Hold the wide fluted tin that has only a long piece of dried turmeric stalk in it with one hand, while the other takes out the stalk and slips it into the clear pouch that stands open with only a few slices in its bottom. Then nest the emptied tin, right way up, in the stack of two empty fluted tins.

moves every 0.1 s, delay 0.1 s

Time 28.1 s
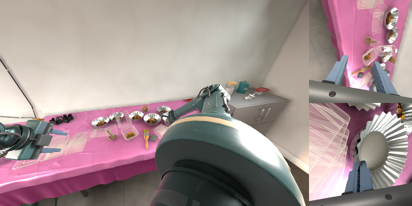C529 R534648422509581558512441580002e562548351 L406588327506581559508441580049e404573225

R500502500
R500505500
R500500500
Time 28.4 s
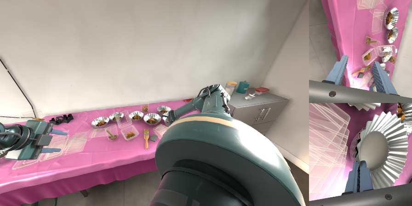C529 R534648422509581558512441580002e562548351 L406588327506581559508441580049e404573225

hold
hold
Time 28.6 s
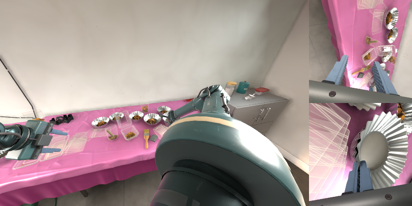C529 R534648423509581558512441580002e562548351 L406588327506581559508441580049e404573226

hold
hold
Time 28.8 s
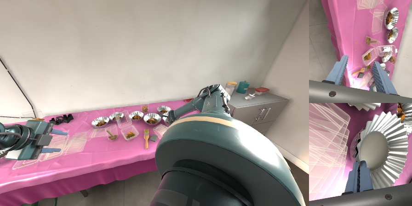C529 R534648422509581558512441580002e562548351 L406588327506581559508441580049e404573225

hold
R500500500500500500513
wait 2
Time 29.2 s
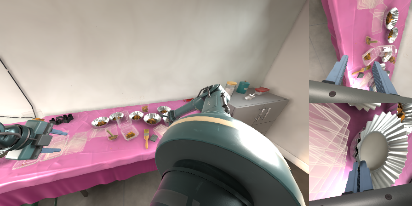C529 R534648422509581558512441580003e562548351 L406588327506581559508441580049e404573226

hold
R500500500500500500507
